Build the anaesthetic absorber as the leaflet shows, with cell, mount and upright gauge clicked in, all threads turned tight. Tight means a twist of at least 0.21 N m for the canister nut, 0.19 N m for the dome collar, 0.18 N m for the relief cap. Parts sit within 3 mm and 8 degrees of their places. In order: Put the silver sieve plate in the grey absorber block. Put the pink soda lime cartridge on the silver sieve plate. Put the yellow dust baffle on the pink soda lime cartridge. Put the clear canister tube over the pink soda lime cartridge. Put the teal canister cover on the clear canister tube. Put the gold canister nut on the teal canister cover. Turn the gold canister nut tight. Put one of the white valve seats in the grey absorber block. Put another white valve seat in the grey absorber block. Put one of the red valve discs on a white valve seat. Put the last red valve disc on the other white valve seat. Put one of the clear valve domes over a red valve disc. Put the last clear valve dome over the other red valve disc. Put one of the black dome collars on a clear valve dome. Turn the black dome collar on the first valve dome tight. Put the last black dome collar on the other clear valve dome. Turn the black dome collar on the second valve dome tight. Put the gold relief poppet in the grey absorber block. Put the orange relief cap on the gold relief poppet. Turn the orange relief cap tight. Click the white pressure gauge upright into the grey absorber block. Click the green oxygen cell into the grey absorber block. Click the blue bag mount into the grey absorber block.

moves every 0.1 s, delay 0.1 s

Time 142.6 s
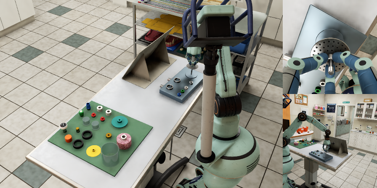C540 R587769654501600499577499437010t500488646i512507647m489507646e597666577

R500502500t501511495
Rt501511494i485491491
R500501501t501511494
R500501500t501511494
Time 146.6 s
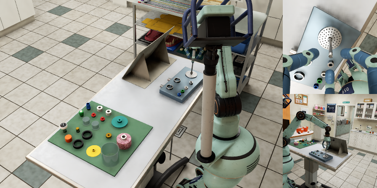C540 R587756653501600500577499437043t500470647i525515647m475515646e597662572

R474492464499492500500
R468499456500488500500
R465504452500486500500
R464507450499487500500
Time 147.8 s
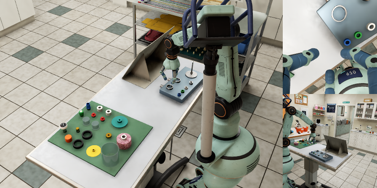C540 R545758596501600500598499479043t500470647i526515647m475515646e596651541

R464508452499489501500
R464508450498489501500
R463508450498488501500
R463508450499488501500
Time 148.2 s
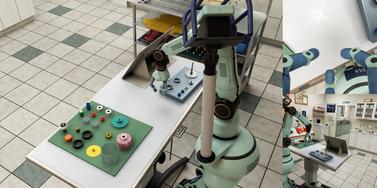C540 R530762574502600500600498496043t500470647i526515647m475515646e593651539

R463509451499488501500
R463509450499488501500
R462509450499489501500
R462508450499489501500
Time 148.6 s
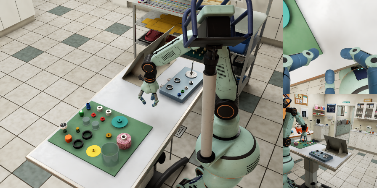C540 R514765552502600500599498515043t500470647i526515647m475515646e584653538

R463508450498488501500
R463509449498488501500
R463509450499489501500
R463508451499489501500
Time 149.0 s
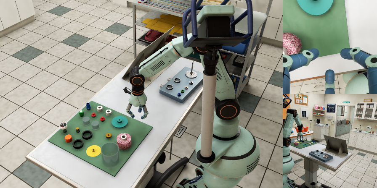C540 R499769531501600500595499531043t500470647i526515647m475515646e570658534

R466508455499489500500
R472507463499491500500
R479505473499494501500
R488503484499497501500
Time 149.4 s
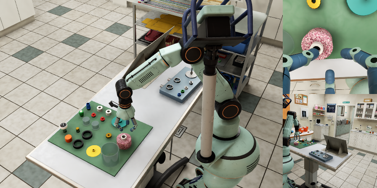C540 R485772512502600500589498546043t500470647i526515647m475515646e557665526

R495501494
hold
hold
R500502500
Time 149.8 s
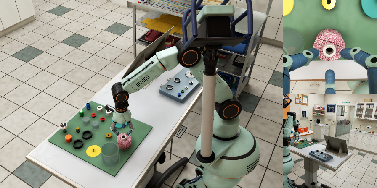C540 R481772508501600499588499548043t500470647i526515647m475515646e555667524

R500508499
R501515499
R501518499
R500518499
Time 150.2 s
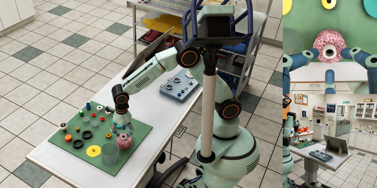C540 R482776507501600499588499548043t500470647i526515647m475515646e553668524

R500515500
R500511500
R500506500
hold
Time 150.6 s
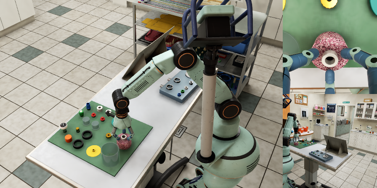C540 R482782507501600499588499548043t500470647i526515647m475515646e551670524

R500500500
hold
Rt500505500i496498500m504498500
hold
Rt500505500i496497500m504498500
Rt500505500i496497500m504498500
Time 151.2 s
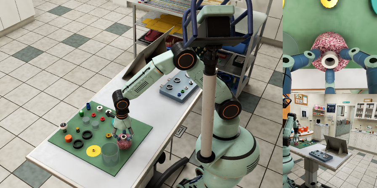C540 R482783507501600499588499548037t500474647i523514647m477513646e550670524

Rt500505500i496497500m504498500
Rt500505500i496498500m504498500
Rt500501500i495498500m504497500
Rt500503499i496498499m503498499
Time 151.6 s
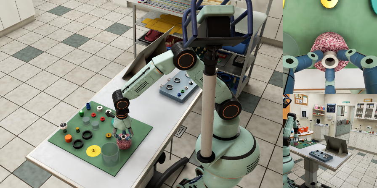C540 R482783507501600499588499548028t500479647i519511647m481511647e550670524

Rt500509496i489494495m510494495
Rt500515493i483490490m516491491
R500498500t500517492i481489489m518489489
R500489500
R502478502t500515493
R508472511
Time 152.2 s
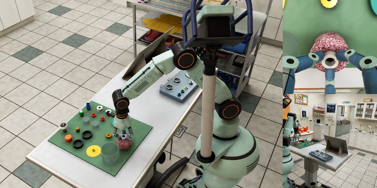C540 R482781507501600499588499548024t500480646i518510646m483510646e551669524

R516472522m517490490
R525476535501505500500
R532480545501511500500
R535485549500514500500
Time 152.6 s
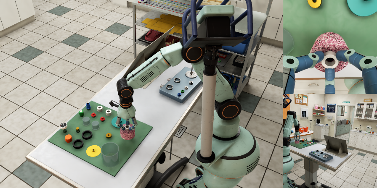C540 R488770516501600499589500546024t500480646i518510646m483510646e562662528

R536488550500515499500
R537488551501514499500
R537489551501513499500
R537489550501512499500
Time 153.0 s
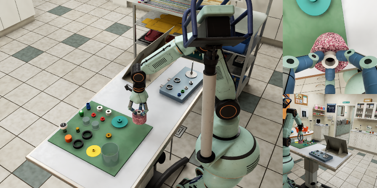C540 R503764538500600499597500526024t500480646i518510646m483510646e577655536

R537489551501512499500
R536488550501512499500
R536488551501512499500
R536489551501511499500
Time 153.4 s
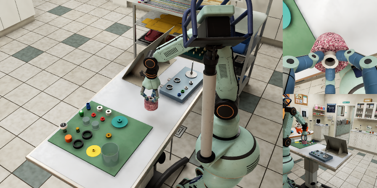C540 R519759560500600499600500508024t500480646i518510646m483510646e590651538

R537489551501512499500
R536489550501512499500
R536489551501512499500
R536488552501512499500
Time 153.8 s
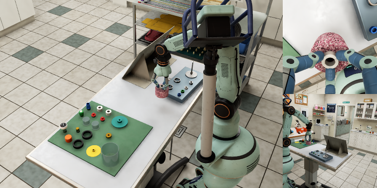C540 R535755581500600499600500491024t500480646i518510646m483510646e597650538

R536489552501512499500
R537489552501512499500
R536489551501511499500
R537489552501512499500i481490489m515489491
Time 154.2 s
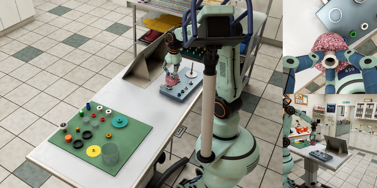C540 R551750603500600499596500473024t500480646i518510646m483510646e598650540

R537489552501512499500
R536489552501512499500
R536489552501512499500
R535489550501514499500
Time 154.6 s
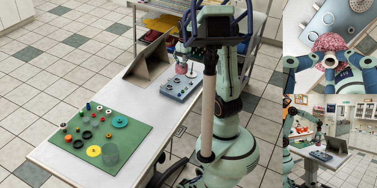C540 R567745625500600499590500456024t500480646i518510646m483510646e596653549

R534490548500516499500
R531494544500512499500
R527498539501507499500
R519505527
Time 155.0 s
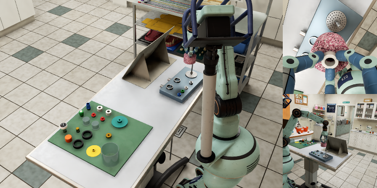C540 R581741646500600499580499439024t500480646i518510646m483510646e597658563

R511510516
R505507507
R501502502
hold
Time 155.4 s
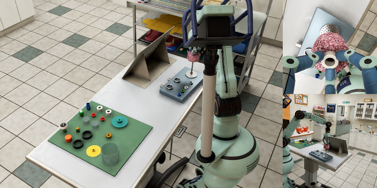C540 R587744654501600499578499437024t500480646i518510646m483510646e598661570

hold
R500504500
R500509499
R500517499
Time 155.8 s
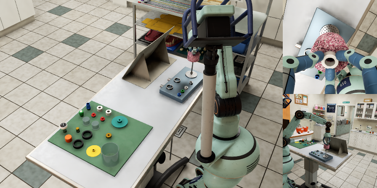C540 R587745654501600500578499437024t500480646i518510646m483510646e598661570

R500523499
R500527500
R500530500
R500530500
